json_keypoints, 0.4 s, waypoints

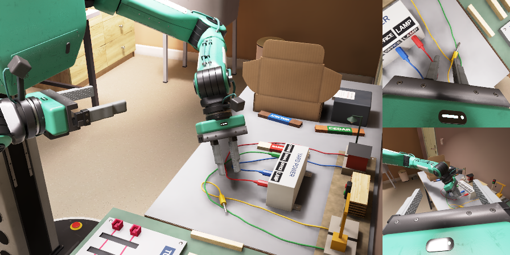R 447 -188 317, 41 91 -7, 91 -41 10, 110. L 622 31 76, 39 -37 -85, -71 -71 -2, 28. Camera 897 -744 645, -38 79 -49, 90 43 -1
{"right": {"points": [397.1, -296.8, 325.7, 387.6, -161.5, 310.5, 505.7, -214.1, 324.0]}, "left": {"points": [575.4, 74.7, 177.5, 604.9, 13.9, 75.5, 638.5, 47.5, 76.3]}}

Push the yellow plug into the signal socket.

{"right": {"points": [397.1, -297.0, 325.5, 387.6, -161.7, 310.3, 505.7, -214.4, 323.9]}, "left": {"points": [578.0, 70.9, 156.7, 590.6, 5.8, 53.9, 631.2, 30.5, 54.2]}}
